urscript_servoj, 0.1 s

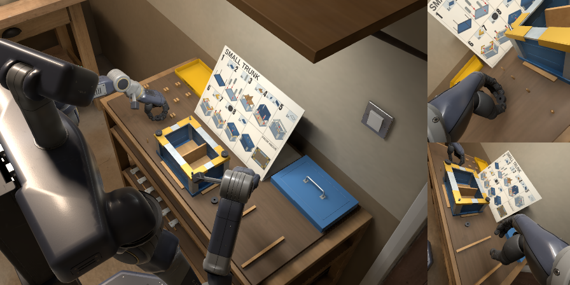R joints 52 38 -56 123 49 -99 -3, 412 -147 218, 0 0 -100, 77 63 0, 34, tips 15 22 124, 23 71 126, 7 72 125, -10 40 66, -21 39 59. L joints 91 58 -97 88 70 -47 -20, 460 401 50, 0 0 -100, -96 26 0, 17, tips 15 -31 124, 24 -63 126, 6 -63 125, -10 -40 61, -21 -39 55. Torso joints 655. Base. Camera -33 -646 1222, 38 53 -76, 81 -59 0
servoj([0.9039, 0.6572, -0.9752, 2.1399, 0.8608, -1.7192, -0.0603]) # right
rq_move(165) # right
set_thumb([0.015, 0.022, 0.124]) # right
set_index([0.023, 0.071, 0.126]) # right
set_middle([0.007, 0.072, 0.125]) # right
set_ring([-0.010, 0.040, 0.066]) # right
set_little([-0.021, 0.039, 0.059]) # right
servoj([1.5958, 1.0046, -1.6979, 1.5275, 1.2188, -0.8216, -0.3570]) # left
rq_move(209) # left
set_thumb([0.015, -0.031, 0.124]) # left
set_index([0.024, -0.063, 0.126]) # left
set_middle([0.006, -0.063, 0.125]) # left
set_ring([-0.010, -0.040, 0.061]) # left
set_little([-0.021, -0.039, 0.055]) # left
set_torso([0.655])
set_base([0.000, 0.000, 0.0000])

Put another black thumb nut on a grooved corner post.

servoj([0.9032, 0.6582, -0.9746, 2.1395, 0.8615, -1.7194, -0.0597]) # right
rq_move(164) # right
set_thumb([0.015, 0.022, 0.125]) # right
set_ring([-0.010, 0.040, 0.065]) # right
set_little([-0.022, 0.039, 0.059]) # right
servoj([1.5915, 1.0243, -1.7008, 1.5355, 1.2304, -0.8221, -0.3437]) # left
rq_move(249) # left
set_thumb([0.017, -0.039, 0.122]) # left
set_index([0.023, -0.057, 0.124]) # left
set_middle([0.006, -0.060, 0.124]) # left
set_ring([-0.010, -0.040, 0.058]) # left
set_little([-0.020, -0.040, 0.053]) # left
